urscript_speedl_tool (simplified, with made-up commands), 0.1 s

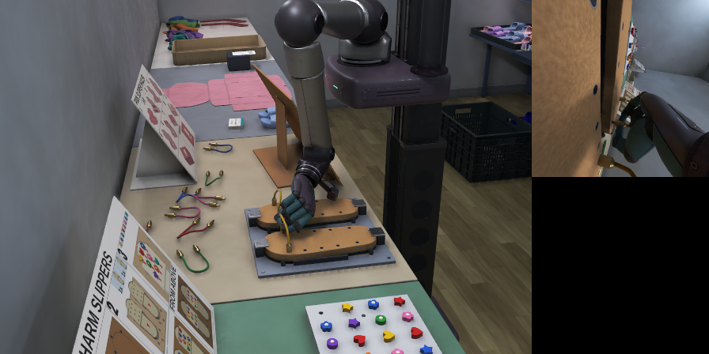R 0 643 1113, -77 52 -37, 38 -10 -92, 0, tips 17 36 105, 19 56 107, 7 45 63, -10 43 56, -22 42 51. Base. Camera 689, -2 42 91, 100 4 0

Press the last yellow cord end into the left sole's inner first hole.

speedl(in_tool([0.003, -0.011, 0.020, 0.00, 0.00, 0.00]), a=5)
rq_move(255)
set_thumb([0.000, 0.000, 0.000])
set_index([0.000, 0.000, 0.000])
set_middle([0.000, 0.000, 0.000])
set_ring([0.000, 0.000, 0.000])
set_little([0.000, 0.000, 0.000])
set_base([0.000, 0.000, 0.00])
